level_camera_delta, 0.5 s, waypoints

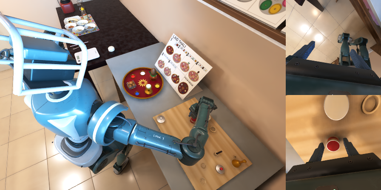R 320 815 363, 0 100 0, 45 0 -89, 60. L -498 610 669, 0 100 0, 85 0 -52, 110. Base. Camera 848, -1 82 57, 100 1 0

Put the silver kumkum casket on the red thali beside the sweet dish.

R500500500500500500469 B500500500
